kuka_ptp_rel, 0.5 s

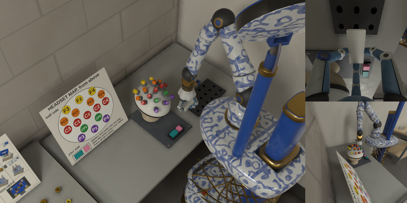R joints 11 39 29 137 -69 19 -80, 351 84 824, 0 1 -100, -94 34 0, 38, tips 0 -27 146, 24 14 146, -22 13 145. Torso joints 576. Base. Camera -457 912 2331, 49 -37 -79, -61 -79 -1

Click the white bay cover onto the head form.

PTP_REL {A1 -22.59, A2 1.18, A3 -1.55, A4 2.39, A5 -11.13, A6 -1.51, A7 34.04}
GRIP(23.2)
SET_index({index_x 0.4, index_y -1.5, index_z 0.0})
SET_middle({middle_x -0.9, middle_y 0.8, middle_z 1.2})
SET_torso({t1 1.0})
